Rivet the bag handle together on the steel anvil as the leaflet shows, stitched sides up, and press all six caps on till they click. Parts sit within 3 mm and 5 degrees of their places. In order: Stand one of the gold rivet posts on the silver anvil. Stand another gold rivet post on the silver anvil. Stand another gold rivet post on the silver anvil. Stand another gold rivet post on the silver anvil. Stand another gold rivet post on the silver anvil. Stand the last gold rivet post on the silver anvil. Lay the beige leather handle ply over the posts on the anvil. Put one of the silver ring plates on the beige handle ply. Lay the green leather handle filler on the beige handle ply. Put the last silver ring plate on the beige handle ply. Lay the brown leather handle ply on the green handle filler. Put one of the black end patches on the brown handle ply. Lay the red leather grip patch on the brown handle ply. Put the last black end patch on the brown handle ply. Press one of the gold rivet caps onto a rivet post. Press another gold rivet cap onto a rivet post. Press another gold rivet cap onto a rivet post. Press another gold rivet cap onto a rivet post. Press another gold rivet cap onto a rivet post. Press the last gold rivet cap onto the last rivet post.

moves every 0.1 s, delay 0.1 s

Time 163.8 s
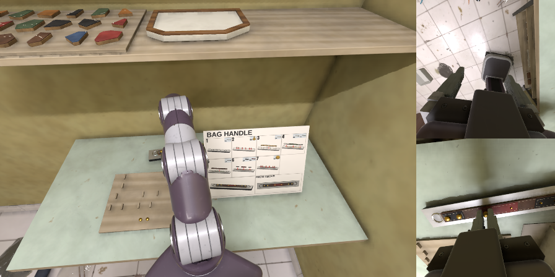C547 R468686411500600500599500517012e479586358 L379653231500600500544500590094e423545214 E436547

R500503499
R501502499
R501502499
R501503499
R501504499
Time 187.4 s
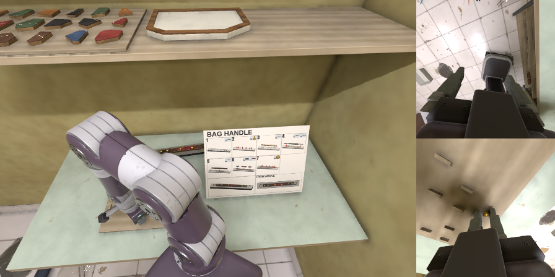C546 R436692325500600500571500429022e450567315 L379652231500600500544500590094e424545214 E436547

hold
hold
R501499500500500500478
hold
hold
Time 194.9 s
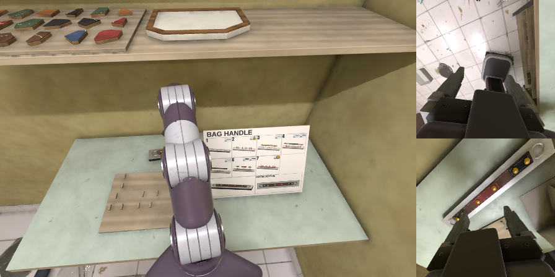C547 R469671403500600501596500472080e480570349 L379652231500600499544501590094e423545214 E436547

R484487462500486501500
R491490470499490501500
R495494479499493500500
R498497489
hold
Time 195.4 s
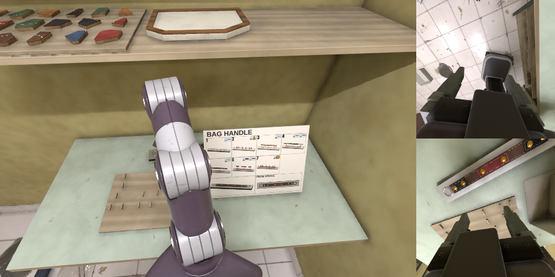C546 R463667390500600501599500489080e478562341 L379652231500600500544500590094e423545214 E436547

hold
hold
hold
hold
hold
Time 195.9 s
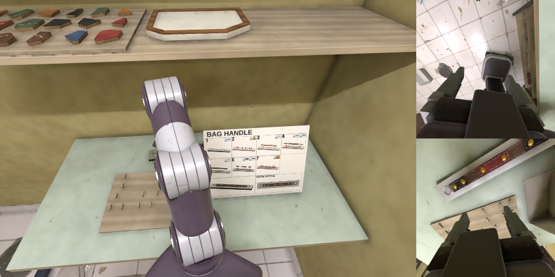C547 R463667390500600500599500489080e478562341 L379652231500600500544500590094e423545214 E436547

hold
hold
hold
hold
hold
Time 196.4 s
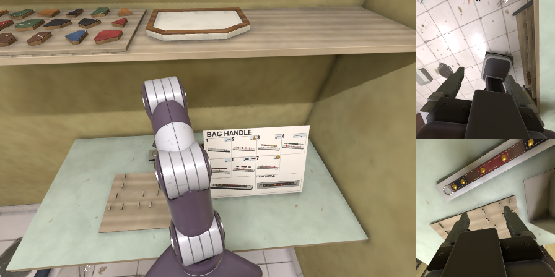C547 R463667390500600500599500489080e478562341 L379652231500600500544500590094e423545214 E436547

done
